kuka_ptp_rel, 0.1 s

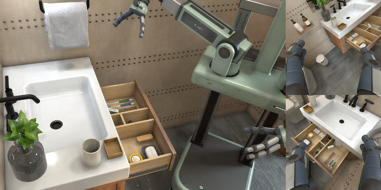R joints 103 104 81 50 -103 1, 123 -670 1149, 74 -10 -66, -6 -99 8, 126, tips 0 -75 146, 12 74 147, -12 74 147. L joints 4 101 47 59 -85 -5, 568 0 1169, 26 -84 -48, -94 -11 -31, 126, tips 0 75 145, 12 -74 147, -12 -74 147. Torso joints 684. Camera 1280 -129 1879, -69 -25 -67, -42 90 10

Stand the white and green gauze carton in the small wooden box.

R: PTP_REL {A1 0.01, A2 -0.39, A3 -0.8, A4 -0.06, A5 0.24, A6 -0.31}
L: PTP_REL {A1 -0.09, A2 -0.26, A3 -0.5, A4 0.00, A5 0.21, A6 -0.18}
SET_torso({t1 -8.9})
